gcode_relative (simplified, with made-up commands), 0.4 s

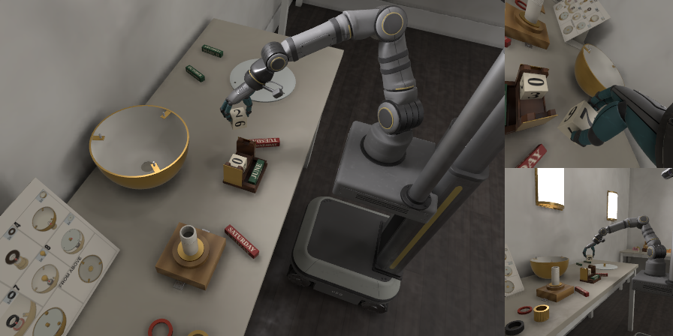R 519 147 938, 0 0 -100, 80 60 0, 41, tips 13 10 104, 18 64 105, 3 65 105. Base. Camera 228 927 1759, 17 -59 -79, -94 -34 5

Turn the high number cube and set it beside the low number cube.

G91 G1 X-19.7 Y29.7 Z7.4 A-0.1 B0.2 C-15.5 S26.3
